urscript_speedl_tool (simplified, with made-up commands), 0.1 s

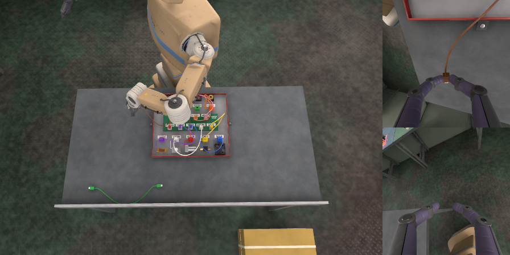R -651 1153 1036, -51 80 -31, 9 41 91, 27, tips 0 -22 146, 0 22 146. L -315 1338 593, -28 93 22, 6 25 -97, 7, tips 0 12 146, 0 -12 146. Base. Camera 1437, 0 94 34, 100 0 0

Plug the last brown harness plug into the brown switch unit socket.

right: speedl(in_tool([0.000, 0.000, 0.000, 0.00, 0.00, 0.00]), a=5)
right: rq_move(200)
right: set_thumb([0.000, 0.000, 0.000])
right: set_index([0.000, 0.000, 0.000])
left: speedl(in_tool([0.058, -0.025, -0.106, 0.24, 0.29, -0.59]), a=5)
left: rq_move(255)
left: set_thumb([0.000, -0.011, -0.010])
left: set_index([0.000, 0.015, -0.015])
set_base([0.000, 0.000, 0.00])
